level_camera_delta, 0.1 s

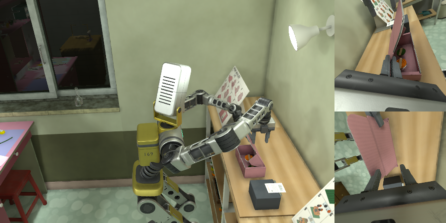R 421 912 1257, 2 100 5, 100 -2 3, 54. L 410 995 1387, 26 40 -88, -85 53 -1, 4. Base. Camera 1121, -2 50 87, 100 4 0

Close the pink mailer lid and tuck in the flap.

R490506509495501502500 L500501499500500500496 B500500500
